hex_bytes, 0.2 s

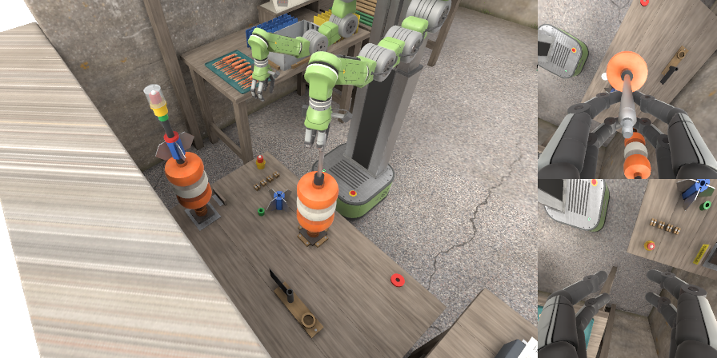R -71 847 1215, 0 100 0, -54 0 -84, 54, tips 18 -35 146, 18 35 147, -18 34 147, -18 -35 146. L 112 677 693, 0 100 0, -36 0 -93, 9, tips 19 12 146, 18 -13 146, -18 -4 143, -18 6 143. Base. Camera 1235, -4 77 64, 100 6 0

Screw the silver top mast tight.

8008008008008008009188008008008008008008008008008008008008147968007ED7FAD37FFF7F582180E8007E381B8007E581B80082681B800800800
